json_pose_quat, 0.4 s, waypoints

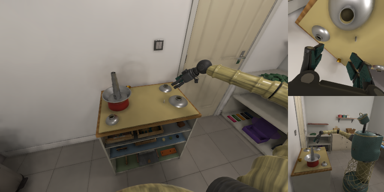R 738 -542 186, 58 32 -75, -57 81 -9, 78. Base. Camera 131 -33 630, 74 -29 -61, -36 -93 0
{"arm": {"position": [0.738, -0.542, 0.186], "rotation": [0.349, -0.298, 0.886, 0.066], "gripper": 0.078}, "base": [0.000, 0.000, 0.000]}

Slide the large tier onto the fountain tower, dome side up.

{"arm": {"position": [0.711, -0.574, 0.107], "rotation": [0.451, -0.158, 0.874, 0.087]}}
